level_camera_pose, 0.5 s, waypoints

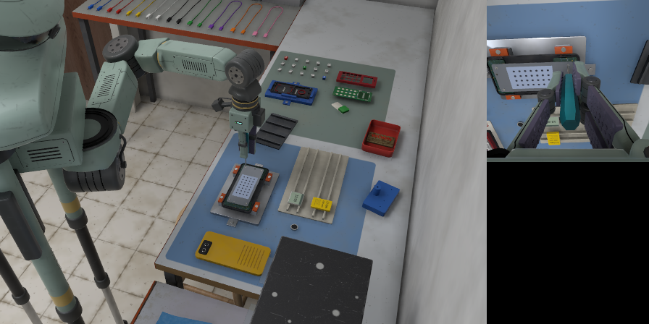R -1 826 923, 0 100 0, 37 0 93, 12. Base. Camera 926, -1 69 73, 100 1 0
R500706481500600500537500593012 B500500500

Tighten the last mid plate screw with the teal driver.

R500705481500600500479500598000
